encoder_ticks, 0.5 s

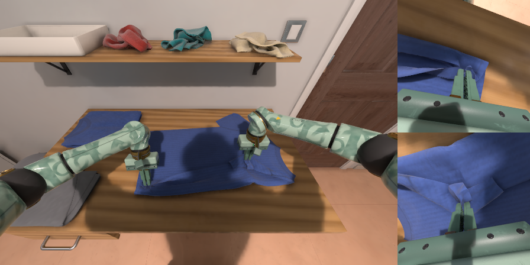R joints 82 34 -93 77 -126 92 -164, 543 -218 801, -5 0 -100, -2 100 0, 4. L joints 63 36 -71 85 123 -123 94, 435 206 787, -40 -4 -92, -9 100 -1, 4. Torso joints 294. Base. Head 0 45. Camera 165 0 1332, 71 0 -70, 0 -100 0
2983,2438,986,2930,611,3090,183,4,2762,2452,1245,3012,3443,650,3114,4,294,0,0,2048,2048,2557

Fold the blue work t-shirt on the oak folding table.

2979,2421,986,2895,613,3080,170,1,2766,2439,1243,2986,3444,646,3104,3,294,0,0,2048,2047,2557
